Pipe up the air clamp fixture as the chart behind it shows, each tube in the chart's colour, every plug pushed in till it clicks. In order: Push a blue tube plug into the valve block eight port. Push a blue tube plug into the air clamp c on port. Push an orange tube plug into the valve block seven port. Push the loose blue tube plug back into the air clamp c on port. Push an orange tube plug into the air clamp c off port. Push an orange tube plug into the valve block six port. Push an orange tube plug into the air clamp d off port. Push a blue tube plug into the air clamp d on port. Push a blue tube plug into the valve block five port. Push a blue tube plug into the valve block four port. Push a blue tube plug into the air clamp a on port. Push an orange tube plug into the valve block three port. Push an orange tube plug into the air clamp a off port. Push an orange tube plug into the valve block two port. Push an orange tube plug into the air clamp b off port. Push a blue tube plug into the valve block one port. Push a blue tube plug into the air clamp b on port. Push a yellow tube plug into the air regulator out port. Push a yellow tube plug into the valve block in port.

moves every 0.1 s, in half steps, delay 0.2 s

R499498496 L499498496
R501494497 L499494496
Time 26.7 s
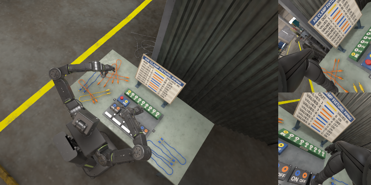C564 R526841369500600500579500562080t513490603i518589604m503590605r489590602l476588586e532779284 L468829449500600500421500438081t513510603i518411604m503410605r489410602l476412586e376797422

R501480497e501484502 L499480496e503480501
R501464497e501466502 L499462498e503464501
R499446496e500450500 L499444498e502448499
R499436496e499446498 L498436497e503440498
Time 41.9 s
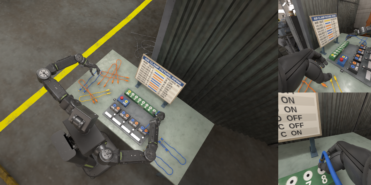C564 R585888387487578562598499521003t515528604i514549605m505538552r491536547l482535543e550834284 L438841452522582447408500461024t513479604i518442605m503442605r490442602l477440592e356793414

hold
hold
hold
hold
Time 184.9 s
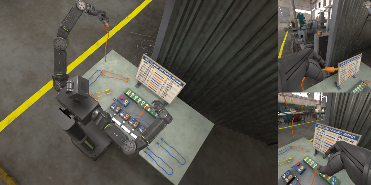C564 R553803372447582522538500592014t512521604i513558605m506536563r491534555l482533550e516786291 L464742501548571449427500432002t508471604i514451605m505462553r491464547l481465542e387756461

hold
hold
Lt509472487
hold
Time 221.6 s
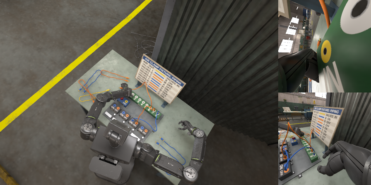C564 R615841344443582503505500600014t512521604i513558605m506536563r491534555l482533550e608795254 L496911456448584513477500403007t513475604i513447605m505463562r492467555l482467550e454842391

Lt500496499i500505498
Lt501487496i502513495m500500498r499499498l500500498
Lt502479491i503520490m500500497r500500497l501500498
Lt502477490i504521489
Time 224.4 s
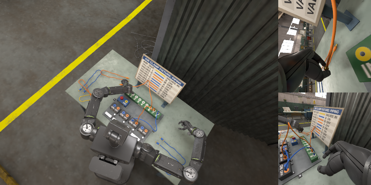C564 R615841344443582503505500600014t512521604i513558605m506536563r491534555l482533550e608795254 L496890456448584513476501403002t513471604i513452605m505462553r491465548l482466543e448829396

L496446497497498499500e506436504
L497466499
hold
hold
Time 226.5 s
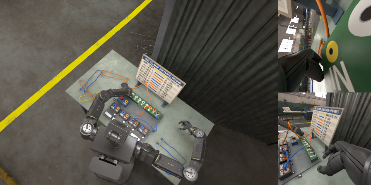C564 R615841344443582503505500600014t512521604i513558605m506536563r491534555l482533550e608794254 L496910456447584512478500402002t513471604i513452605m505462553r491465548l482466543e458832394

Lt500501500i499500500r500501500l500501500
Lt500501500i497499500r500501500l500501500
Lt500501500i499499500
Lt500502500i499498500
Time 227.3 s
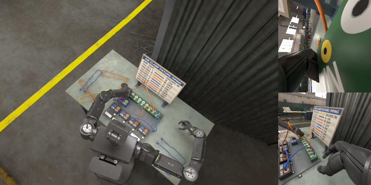C564 R615841344443582503505500600014t512521604i513558605m506536563r491534555l482533550e608794254 L496911456447584512478500403008t513475604i513448605m505462553r491465547l481466543e459833393

Lt499500501i500499500m500501506r500500504
Li500499500m500500504r500500503l500501504
L496496497m500500502r500500502
Lm500500502l500500503
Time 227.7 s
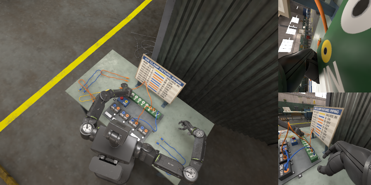C564 R615841344443582503505500600014t512521604i513558605m506536563r491534555l482533550e608794254 L496911456447584512478500403011t513478604i513445605m506463556r492466551l482466546e459833393

Lr500500502
L497498499
Lm500500502r500500502
hold
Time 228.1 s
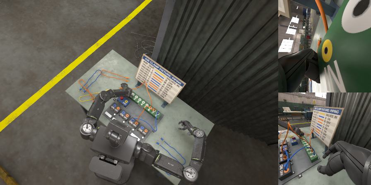C564 R615841344443582503505500600014t512521604i513558605m506536563r491534555l482533550e608794254 L496911456447584512478500403011t513478604i513444605m506463560r492466554l482467549e458833393

hold
Lm500500501
Lt500498500i500502500
Lt500496500i500504500
Lt500496500i500504500
Lt500496500i500504500
Lt499497500i500504500
Lt499496500i500505500
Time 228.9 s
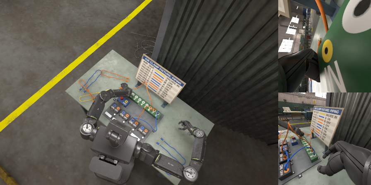C564 R615841344443582503505500600014t512521604i513558605m506536563r491534555l482533550e608794254 L496911456447584512478500403007t513474604i513447605m506463562r492466555l482467550e458833393

Lt501495498i501506498
Lt502485494i503515493m500500498r500500498l500500498
Lt504475489i505524488m500500497
Lt503474488i504524488r500500498l501500498
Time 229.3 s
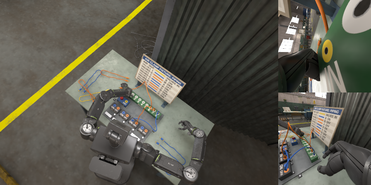C564 R615841344443582503505500600014t512521604i513558605m506536563r491534555l482533550e608794254 L496911456447584512478500403004t512473605i513449606m506463562r492466555l482467550e458833393

Lm500500497r500500498l501499498
Lr500500498
Lt503479491i503521490m500500497r500500498l500500498
L496496497t503484494i502517493r500500498l500500498
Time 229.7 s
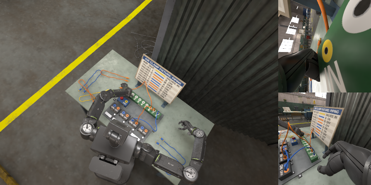C564 R615841344443582503505500600014t512521604i513558605m506536563r491534555l482533550e608794254 L496911456447584512478500403001t513471604i514451605m506463559r492466553l482467548e458833393

L496492497m500500497r500500498
Lr500500498l500500498
L497494499i499518492m500500498r500499498
hold
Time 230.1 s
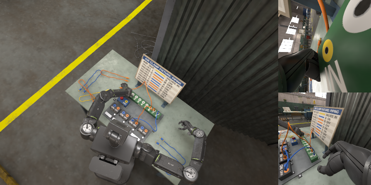C564 R615841344443582503505500600014t512521604i513558605m506536563r491534555l482533550e608794254 L496911456447584512478500403001t513471603i518450605m506463556r492466550l482466545e458832393

hold
Lt506484494i494518491m500499499r500499499l500499499
Lt504485495i492514494
L495498498t503491497i495510496
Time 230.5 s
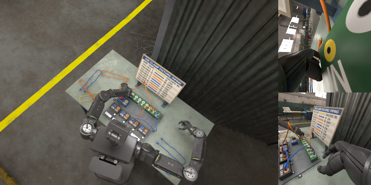C564 R615841344443582503505500600014t512521604i513558605m506536563r491534555l482533550e608794254 L496910456447584512478500403000t511468603i524453604m506463554r492465548l482466544e458832394

L486498503500502500500t504490497i501510496r499499499
L473500509500506500500t504493498i501508497
L455500518500508500500t503505503i498495503m499501510r500502508l501502507
L453500519500508500500t502502503i497497503
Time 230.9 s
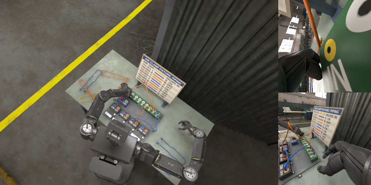C564 R615841344443582503505500600014t512521604i513558605m506536563r491534555l482533550e608794254 L495910456447584512477500403000t510463602i516458603m506462553r492464547l482465543e457832394

Lt502500502i498500501
Lt501496501i500505499m500500502l500500502
Lt501495500i501506498
Lt501494499
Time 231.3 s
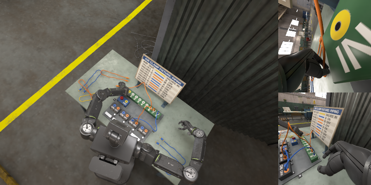C564 R615841344443582503505500600014t512521604i513558605m506536563r491534555l482533550e608794254 L489910459448584515473500404000t512466605i514455606m505463562r492466555l482467549e452831395

Lt501493498i501506498
Lt501486494i502513495m500500498r500500498l500500499
L491500500t501485494i502515494m500500497l500500498
L482502504500504500500i502514494r500500497l501500498
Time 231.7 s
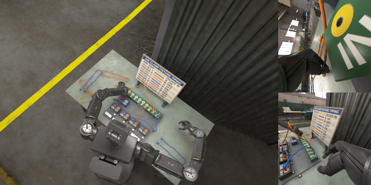C564 R615841344443582503505500600014t512521604i513558605m506536563r491534555l482533550e608794254 L489910459448584515473500404000t512464605i514456606m505464562r492466555l482467550e451831395

L473502509t502488495i501512495r500500499
L466504512500506500500t502496498i500505498m500500501r500500501l500500501
L470502511499506498500t501503499i499498499m500500502
L480502505t501511500i496490500m500500503r500500502
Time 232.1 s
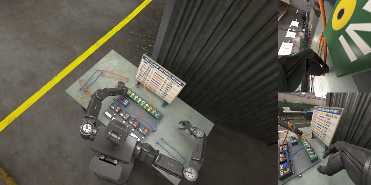C564 R615841344443582503505500600014t512521604i513558605m506536563r491534555l482533550e608794254 L487911460448584515472500404000t511463605i515457605m505464560r492466553l483467548e450831395

Lt501515500i497485500l500500501
Lt501514500i498486500r500500501
hold
Lt500504500
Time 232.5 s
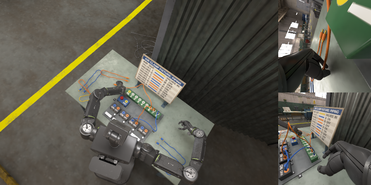C564 R615841344443582503505500600014t512521604i513558605m506536563r491534555l482533550e608794254 L483911461449584516469500405004t512472604i514449605m505464562r492467555l482467549e447831396

L497498499
hold
hold
hold
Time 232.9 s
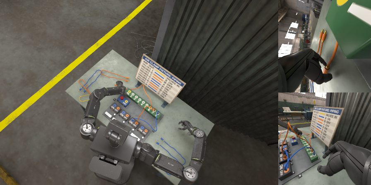C564 R615841344443582503505500600014t512521604i513558605m506536563r491534555l482533550e608794254 L483911461449584516469500405016t513481604i513441605m505464563r492466555l482467550e447831396

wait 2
L497494499
L497484499
L491472500501500502500
L479460504503500505500
L469456509504500509500
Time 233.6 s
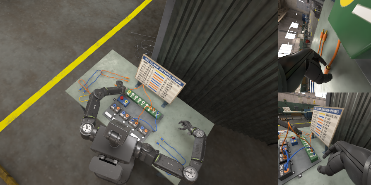C564 R615841344443582503505500600014t512521604i513558605m506536563r491534555l482533550e608794254 L483910461449584516469500405017t513481604i513441605m505464563r492466555l482467550e446830396

L463462512504500512500
L469474509503500510500
hold
hold
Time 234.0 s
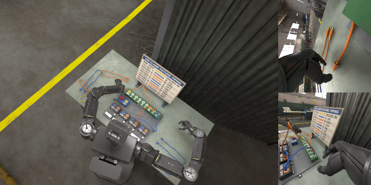C564 R615841344443582503505500600014t512521604i513558605m506536563r491534555l482533550e608794254 L479903463445581518469500405017t513481604i513441605m505464563r492466555l482467550e443826397

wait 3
L497498499
L495498498
hold
hold
L497498499
